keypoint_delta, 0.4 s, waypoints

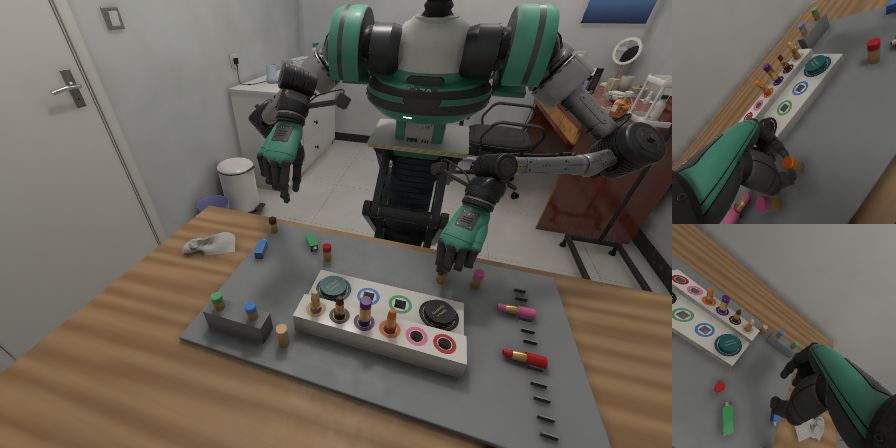R -96 321 560, 0 100 0, -31 0 -95, 18, tips 15 24 124, 15 70 125, 6 43 75, -10 40 66, -21 39 59. L 231 455 475, 0 100 1, 62 -1 78, 9, tips 15 -30 125, 15 -64 126, 6 -44 74, -10 -40 66, -22 -39 59. Base. Camera 1292, 0 59 81, 100 0 0

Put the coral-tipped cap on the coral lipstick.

R500500500501499505499500496t500500500i500500500m500500500r500500500l500500500 L499504501495501492506501506t501491498i502510498m500500497r500499498l500499498 B500500500
